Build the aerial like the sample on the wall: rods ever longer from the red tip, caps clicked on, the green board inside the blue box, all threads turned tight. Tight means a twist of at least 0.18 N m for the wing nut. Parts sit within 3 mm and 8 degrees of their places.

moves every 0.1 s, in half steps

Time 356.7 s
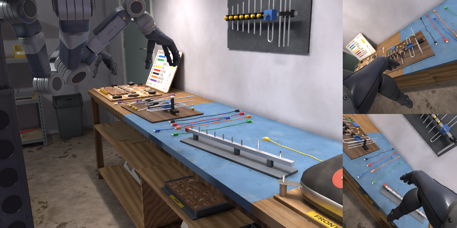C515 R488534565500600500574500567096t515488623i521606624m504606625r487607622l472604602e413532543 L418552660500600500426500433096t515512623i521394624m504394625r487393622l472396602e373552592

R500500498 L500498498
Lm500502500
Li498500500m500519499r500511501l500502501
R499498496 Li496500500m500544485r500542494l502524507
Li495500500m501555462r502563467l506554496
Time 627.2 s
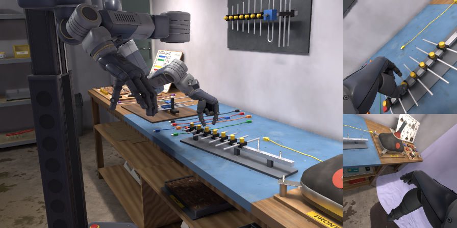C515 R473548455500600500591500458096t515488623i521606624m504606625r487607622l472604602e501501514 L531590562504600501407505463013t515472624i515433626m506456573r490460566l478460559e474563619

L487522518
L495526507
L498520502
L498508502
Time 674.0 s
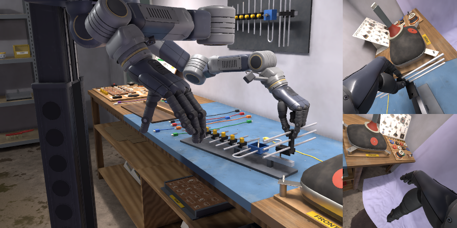C515 R497548404500600500591500457096t515488623i521606624m504606625r487607622l472604602e525501463 L585579489502600496437505578000t515463625i516443626m507455564r490458557l478458552e522541575

hold
L498500502
L499504504
L499506504
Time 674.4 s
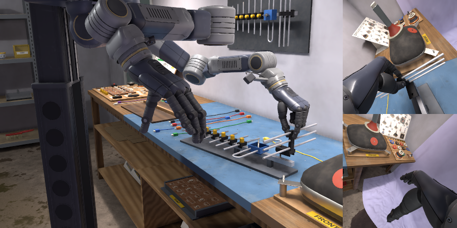C515 R497548404500600500591500457096t515488623i521606624m504606625r487607622l472604602e525501463 L585580490502600496437505578000t515463625i516443626m507455564r490458557l478458552e522541575

L498506502
L496506501
L496506501
L498504502
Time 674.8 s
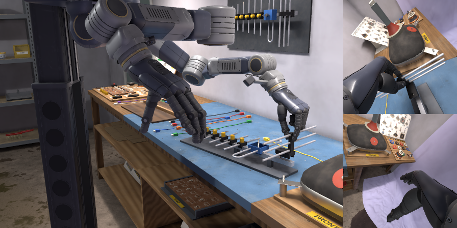C515 R497548404500600500591500457096t515488623i521606624m504606625r487607622l472604602e525501463 L585582490502600496437505578000t515463625i516443626m507455564r490458557l478458552e522541575

L498500502
hold
hold
L498504502
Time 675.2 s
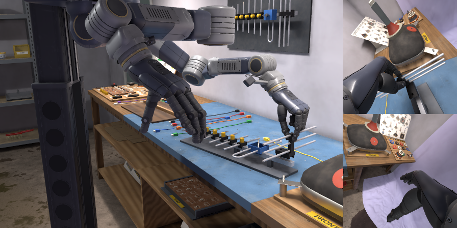C515 R497548404500600500591500457096t515488623i521606624m504606625r487607622l472604602e525501463 L585582490502600496437505578000t515463625i516443626m507455564r490458557l478458552e522542575

L498510502502500500500
L496512501
L496510501
L498510502
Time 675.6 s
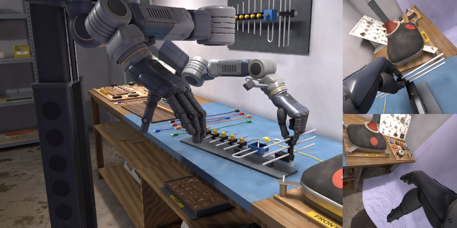C515 R497548404500600500591500457096t515488623i521606624m504606625r487607622l472604602e525501463 L585585490502600497437504578000t515463625i516443626m507455564r490458557l478458552e521542574

L498508502
L498504502
hold
hold
Lt501494498i501507498r500499500
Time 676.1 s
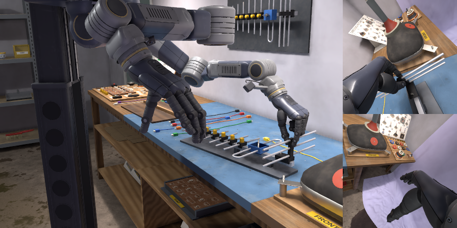C515 R497548404500600500591500457096t515488623i521606624m504606625r487607622l472604602e525501463 L585586490502600496437504578000t515464625i516443626m507455564r490458557l478458552e521543574

Lt500498499i500502499r500499500
Lt500501500i500499500r500501500
Lt500502500i500498500r500501500
Lt500503500i499497500
Lt500504500i499496500
Lt500506500i499493500m500500502r500500502l500501501
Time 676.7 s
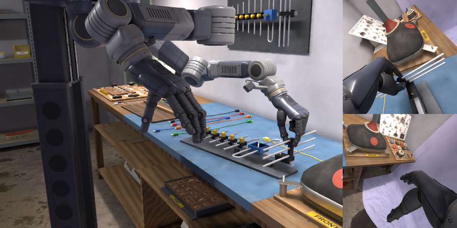C515 R497548404500600500591500457096t515488623i521606624m504606625r487607622l472604602e525501463 L585586490502600497437504578006t515468625i515439626m507455564r490459558l478458552e521543574

Lm500503505r500499504l501503503
Li500497499m500501507r500501506l500501503
Lr500500504l500501502
Lm499499504r500500503l500500502
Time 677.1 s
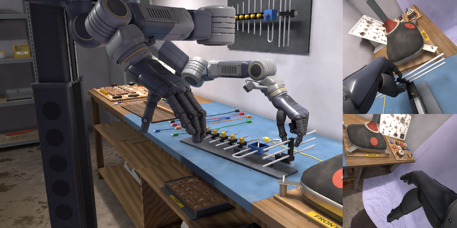C515 R497548404500600500591500457096t515488623i521606624m504606625r487607622l472604602e525501463 L585586490502600497437504578011t515472625i515435625m507457571r490459563l478460555e521543574

Lr500500502
L498496500m500500502r500500502l501500502
L498476500m500500502
L498454502r500501501l500500502
L498444502l500500502e517476505
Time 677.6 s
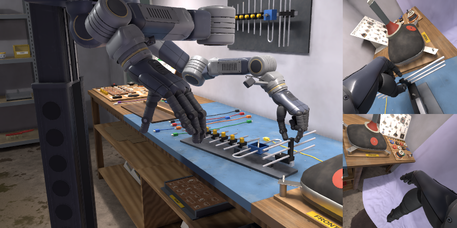C515 R497548404500600500591500457096t515488623i521606624m504606625r487607622l472604602e525501463 L585581490502600496437504578011t515472625i515435625m506457574r490459565l479461558e522541574

L496446503
L498466502
hold
L498498502
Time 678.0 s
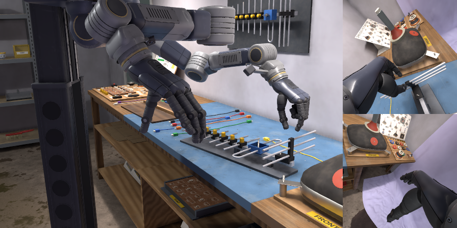C515 R497548404500600500591500457096t515488623i521606624m504606625r487607622l472604602e525501463 L585574490502600497437504578011t515472625i515435625m506457574r490460566l478461559e524538575

hold
hold
B497506500
B491516500
B484528500
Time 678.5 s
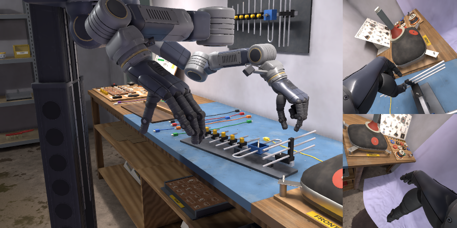C515 R496549406499600501590501457096t515488623i521606624m504606625r487607622l472604602e523501466 L584575492502600497437503578011t515472625i515435625m506457574r490460566l478461559e523538578

B478538500
B473546500
B470551500
B469553500
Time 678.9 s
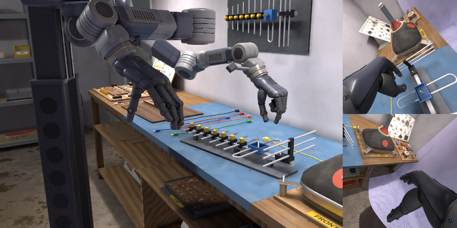C515 R486548427500600500591500458096t515488623i521606624m504606625r487607622l472604602e514501486 L574574513502600496437504578011t515472625i515435625m506457574r490460566l478461559e513538599

B469553500
B471551500
B473547500
B477539500
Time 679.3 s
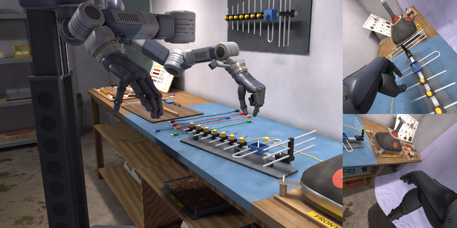C515 R475548451500600500590500457096t515488623i521606624m504606625r487607622l472604602e503501509 L563574536502600496437504578011t515472625i515435625m506457574r490460566l478461559e503538622

B483530500
B490519500
hold
hold
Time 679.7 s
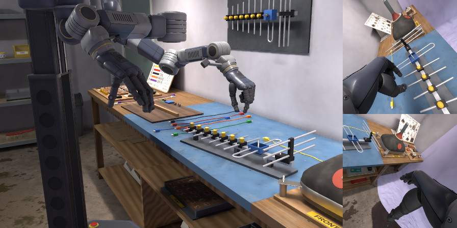C515 R471548461500600500590500457096t515488623i521606624m504606625r487607622l472604602e499501519 L559574547502600496437505578011t515472625i515435625m506457574r490460566l478461559e498538631

hold
hold
hold
hold
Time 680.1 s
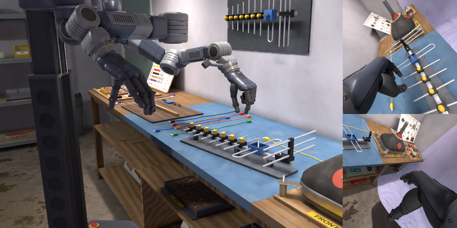C515 R471548459500600501590501457096t515488623i521606624m504606625r487607622l472604602e499501518 L559574545502600497437504578011t515472625i515435625m506457574r490460566l478461559e499538631

hold
hold
hold
hold
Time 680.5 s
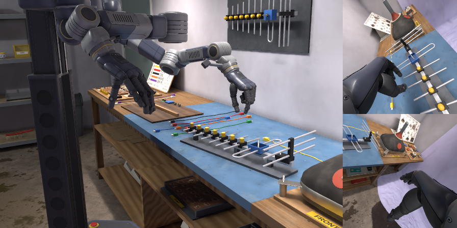C515 R472548459500600500590500457096t515488623i521606624m504606625r487607622l472604602e499501518 L559574545502600497437504578011t515472625i515435625m506457574r490460566l478461559e498538631

L490488524500496500500t501502499i500498500
L482480550500492500500
L474484575500488500500t500502500
L467492595500484500500
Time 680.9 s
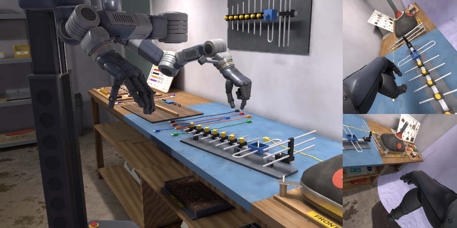C515 R471548459500600500590501457096t515488623i521606624m504606625r487607622l472604602e499501518 L556571555503600497433504574013t515473624i515433625m506457574r490460566l478461559e496542639

L464496605500482500500
L463500607500482502500e449536571
L463502607500482502500
L463500607502482502500
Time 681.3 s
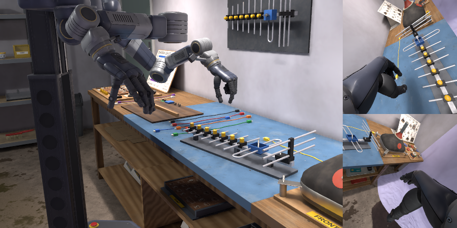C515 R471548459500600500590500457096t515488623i521606624m504606625r487607622l472604602e499501518 L549571577503600496423505564014t515474625i515433625m506457574r490460566l478461559e484551654

L463500607502482502500
L465500607500482502500
L463502607500482502500e427528536
L462502605502482500500
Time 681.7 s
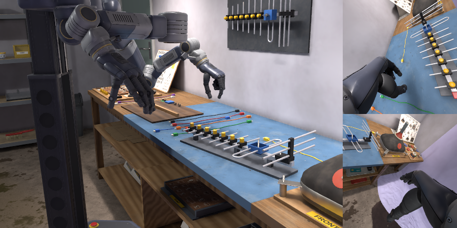C515 R471548459500600500590500457096t515488623i521606624m504606625r487607622l472604602e499501518 L541571600504600496415505553014t515474625i515433625m506457574r490460566l478461559e467559663

L462500605502482500500
L463500607502482502500
L465502607500482502500
L464502605500482502500e435514500
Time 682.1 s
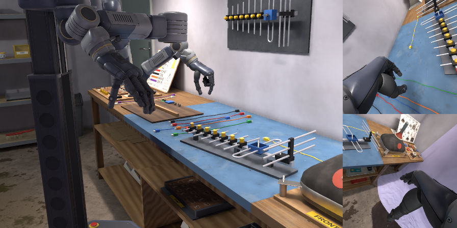C515 R471548460500600500590500457096t515488623i521606624m504606625r487607622l472604602e499501518 L533571624505600497409505540014t515474625i515433625m506457574r490460566l478461559e450565664

L462500605502482502500
L463500607502482502500
L465500607500482502500
L464500605500484502500
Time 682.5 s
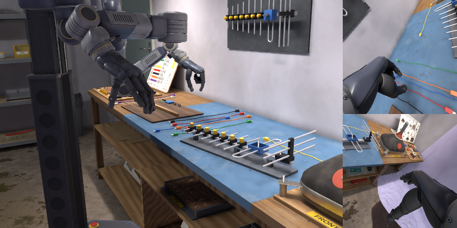C515 R471548460500600500590500457096t515488623i521606624m504606625r487607622l472604602e499501518 L526571647504600498404505527014t515474625i515433625m506457574r490460566l478461559e438567661

L464500605500482500500
L464500605502482500500
L464500605502482502500
L463500607500482502500e497502496
